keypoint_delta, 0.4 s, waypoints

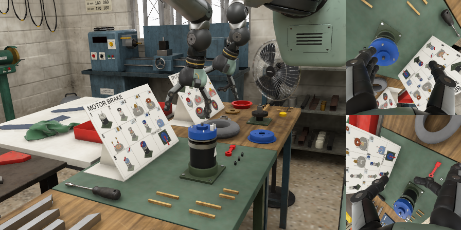R 144 274 1287, -42 87 25, 91 42 6, 54, tips 0 -43 142, 23 100 131, 0 29 131, -23 102 129. L 35 291 1051, -18 98 9, -98 -18 -4, 117, tips 0 68 145, 23 -66 147, 0 -66 147, -23 -66 147. Base. Camera 543, -1 28 96, 100 5 0

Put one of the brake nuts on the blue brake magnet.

R513553474545530486505499481t500515487i500502498m500489499r500501500 L443520440452447521442510530t500501500i500500500m500499500r500500500
